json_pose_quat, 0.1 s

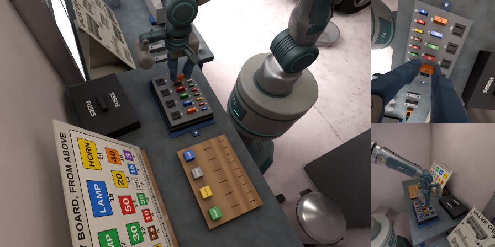R 471 16 968, 0 2 -100, 99 14 1, 28. Camera 602 475 1524, -19 -45 -88, -96 26 7
{"arm": {"position": [0.471, 0.016, 0.968], "rotation": [0.005, -0.657, -0.754, -0.008], "gripper": 0.028}}

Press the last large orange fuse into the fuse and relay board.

{"arm": {"position": [0.475, -0.017, 0.964], "rotation": [0.001, -0.657, -0.754, -0.004], "gripper": 0.017}}
